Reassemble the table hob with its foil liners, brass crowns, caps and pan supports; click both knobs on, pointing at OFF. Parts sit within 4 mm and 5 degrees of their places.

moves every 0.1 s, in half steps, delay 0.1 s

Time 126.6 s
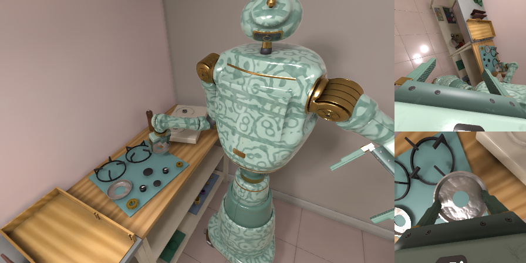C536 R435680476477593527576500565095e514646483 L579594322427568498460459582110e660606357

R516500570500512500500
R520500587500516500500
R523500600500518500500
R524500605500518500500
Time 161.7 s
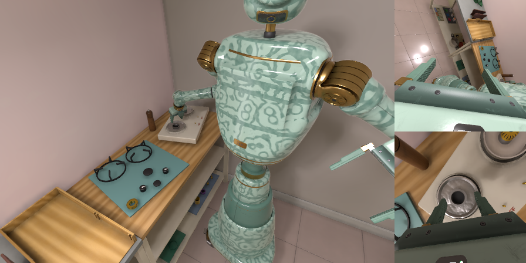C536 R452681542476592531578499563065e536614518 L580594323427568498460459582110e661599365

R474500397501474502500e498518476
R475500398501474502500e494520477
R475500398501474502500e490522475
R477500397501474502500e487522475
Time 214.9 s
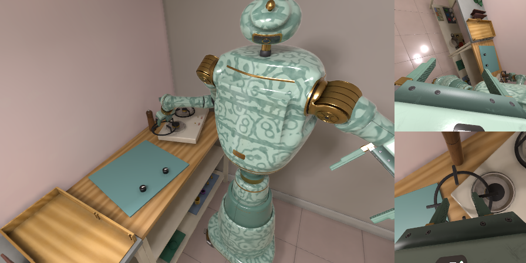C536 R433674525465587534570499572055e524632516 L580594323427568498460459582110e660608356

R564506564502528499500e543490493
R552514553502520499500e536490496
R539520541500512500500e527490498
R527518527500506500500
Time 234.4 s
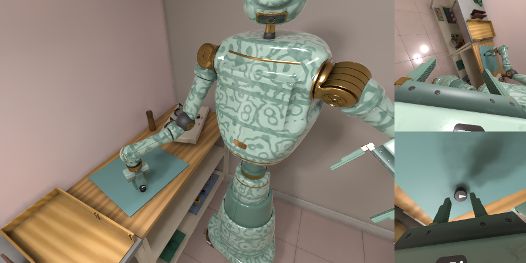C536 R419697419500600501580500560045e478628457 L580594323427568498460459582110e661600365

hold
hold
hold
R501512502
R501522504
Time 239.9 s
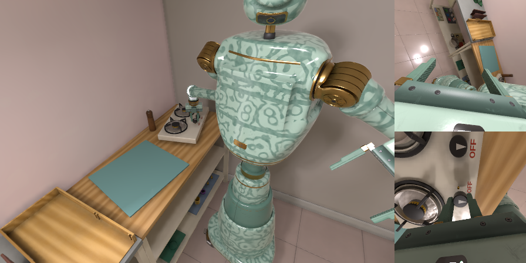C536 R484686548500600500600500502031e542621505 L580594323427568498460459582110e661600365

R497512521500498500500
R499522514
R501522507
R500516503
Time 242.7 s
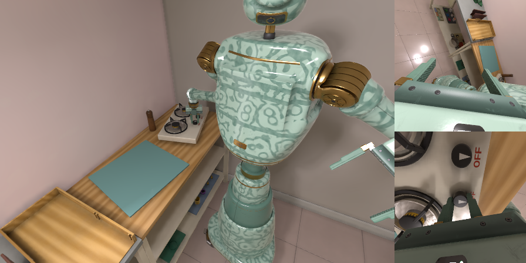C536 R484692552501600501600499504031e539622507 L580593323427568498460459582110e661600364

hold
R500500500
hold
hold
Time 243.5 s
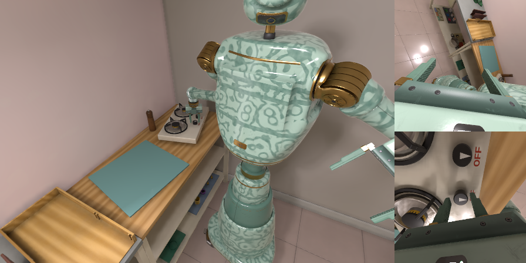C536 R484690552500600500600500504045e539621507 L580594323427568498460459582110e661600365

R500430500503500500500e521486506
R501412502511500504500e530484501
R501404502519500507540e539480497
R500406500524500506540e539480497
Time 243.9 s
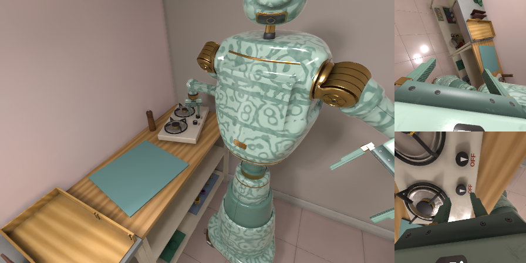C536 R484673552498600507600502504045e544618508 L580594323427568498460459582110e661600365

R502414499524500506540e532482497
R500430500518500506524e524486498
R498446501514498504500
R500464500510498502500
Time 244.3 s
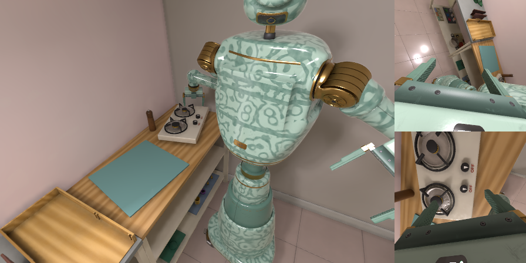C536 R484656552493597522600506505110e551614508 L580594323427568498460459582110e661600365

R501478502507500502500
R500490500
hold
hold
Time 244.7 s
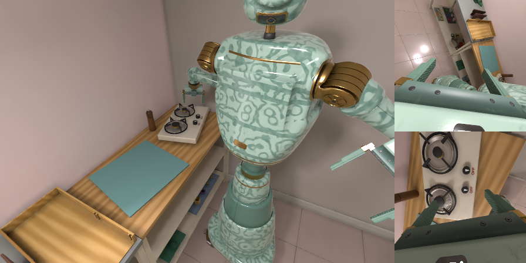C536 R484651552492596526600507505110e553613508 L580594323427568498460459582110e661600365

hold
hold
hold
hold
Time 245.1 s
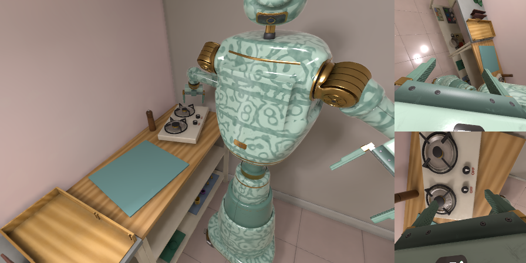C536 R484652552492596526600507505110e553613508 L580594323427568498460459582110e661600365

hold
hold
hold
hold
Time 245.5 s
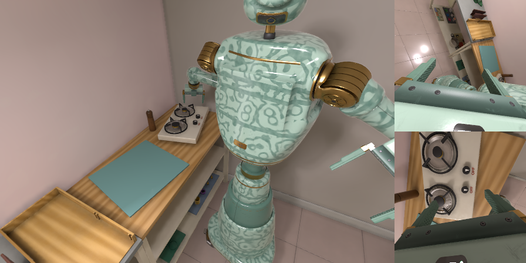C536 R484652552492596526600507505110e553613508 L580594323427568498460459582110e661600365

done
